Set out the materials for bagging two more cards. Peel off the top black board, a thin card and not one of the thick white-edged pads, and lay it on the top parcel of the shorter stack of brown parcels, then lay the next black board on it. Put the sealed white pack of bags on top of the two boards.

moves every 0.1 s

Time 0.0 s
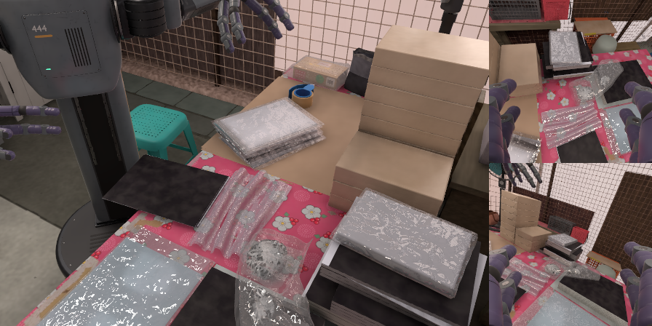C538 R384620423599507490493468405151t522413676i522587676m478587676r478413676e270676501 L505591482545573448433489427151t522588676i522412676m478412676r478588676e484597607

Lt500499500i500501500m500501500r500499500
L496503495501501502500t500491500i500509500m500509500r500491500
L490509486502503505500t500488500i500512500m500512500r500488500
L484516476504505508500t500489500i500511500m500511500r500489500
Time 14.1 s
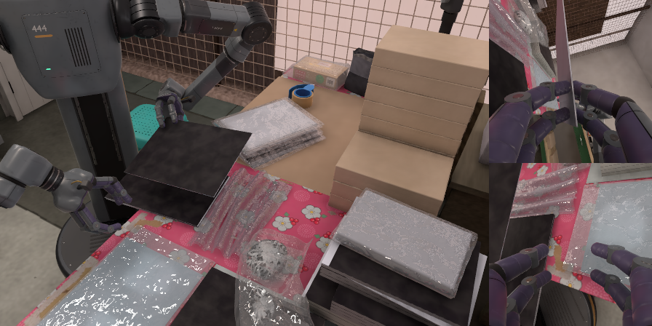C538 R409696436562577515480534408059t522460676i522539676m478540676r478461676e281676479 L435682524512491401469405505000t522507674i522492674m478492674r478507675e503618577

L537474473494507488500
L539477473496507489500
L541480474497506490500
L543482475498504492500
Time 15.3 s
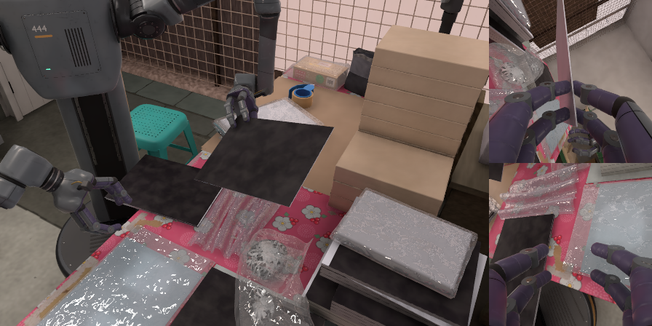C538 R409696436562577515480535408059t522460676i522539676m478540676r478461676e281676478 L496664498498494400455411506000t522507674i522492674m478492674r478507675e505564545

L553495499501495506500
L553496501501495507500
L553496503500494507500
L553494505499493507500
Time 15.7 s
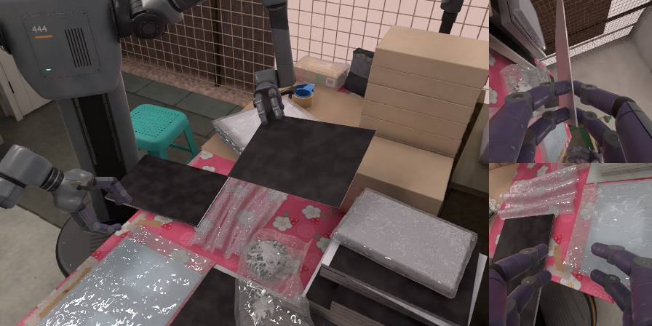C538 R409696436562577515480535408059t522460676i522539676m478540676r478461676e281676478 L519662499505496400464407502000t522507674i522492674m478492674r478507675e503561546

L552493508498494508500
L551494511497494509500
L551494514497494509500e504509507
L551494516497495509500e505511505
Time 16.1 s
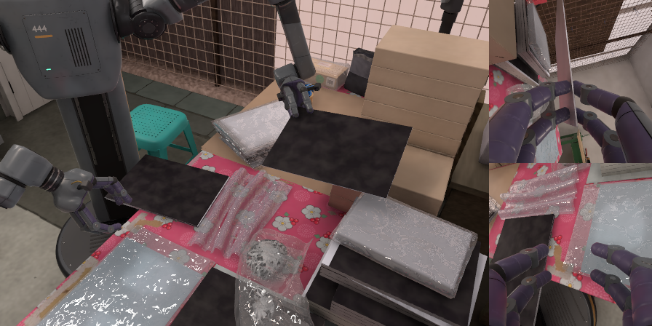C538 R409696436562577515480534408059t522460676i522539676m478540676r478461676e281676478 L542658504512494401476403503000t522507674i522492674m478492674r478507675e503562549

L550497520498496510500
L548500523500498510500
L547501525502499511500
L545502525503499511500
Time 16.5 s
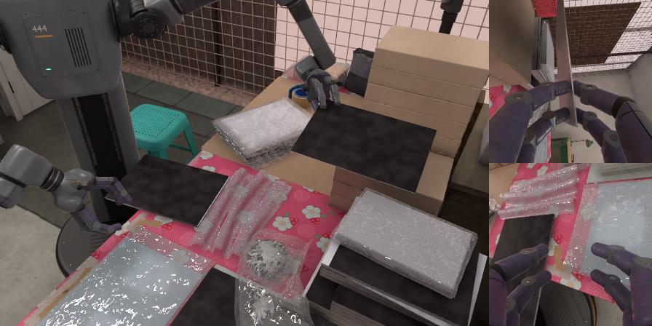C538 R409696436562577515480534408059t522460676i522539676m478540676r478461676e281676478 L563658513513497401492400502000t522507674i522492674m478492674r478507675e506568552

L535503520502499509500
L524503514501499506500
L513502509501499503500
hold
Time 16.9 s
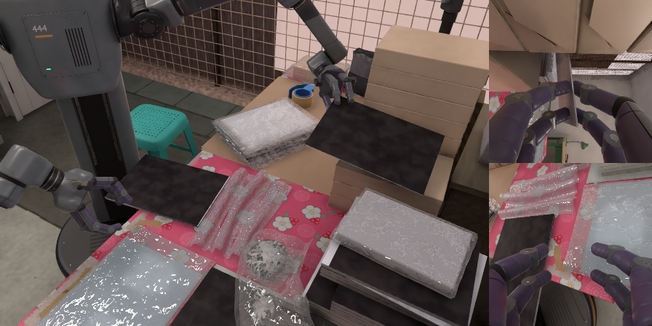C538 R409696436562577515480534408059t522460676i522539676m478540676r478461676e281676478 L572659518513501401500400499000t522507674i522492674m478492674r478507675e507573554

hold
L499500500
L500502500
L503509501
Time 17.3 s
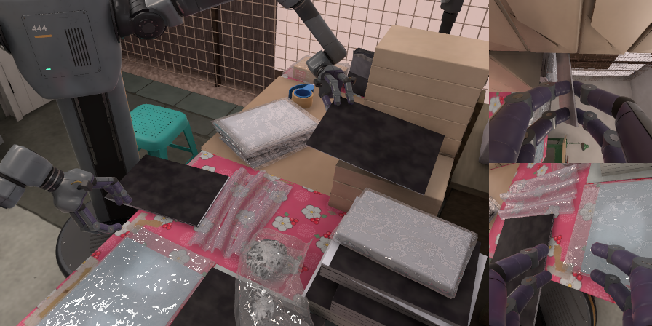C538 R409696436562577515480535408059t522460676i522539676m478540676r478461676e281676478 L572659518514501401500400499000t522507674i522492674m478492674r478507675e507573554

L507518502499500500500
L510527502
L510532502
L507533502
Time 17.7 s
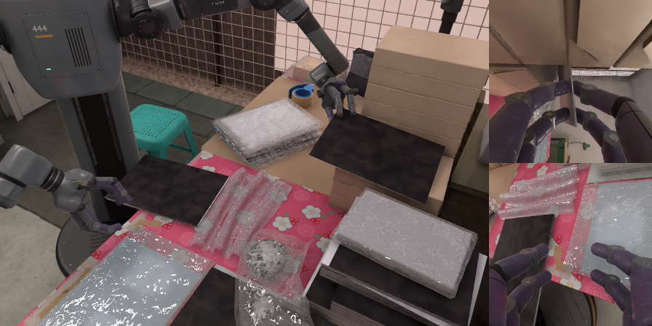C538 R409696436562577515480534408059t522460676i522539676m478540676r478461676e281676478 L576672519513500401500400500000t522507674i522492674m478492674r478507675e509585559

L503529501
L500524500
L500519500
L500515500
